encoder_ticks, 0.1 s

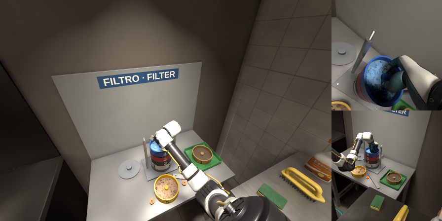R joints 17 26 98 19 -78 13, 519 -392 192, 0 0 -100, 98 -18 0, 16, tips 15 30 124, 24 61 125, 6 61 125, -10 43 56, -22 41 51. Torso joints 444. Base. Camera 62 -62 790, 66 -54 -52, -63 -78 0
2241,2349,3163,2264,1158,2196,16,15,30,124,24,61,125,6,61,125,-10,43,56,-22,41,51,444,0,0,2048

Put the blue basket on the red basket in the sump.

2240,2347,3159,2263,1163,2195,1,16,46,119,22,54,122,6,53,122,-10,43,56,-21,41,51,444,0,0,2048
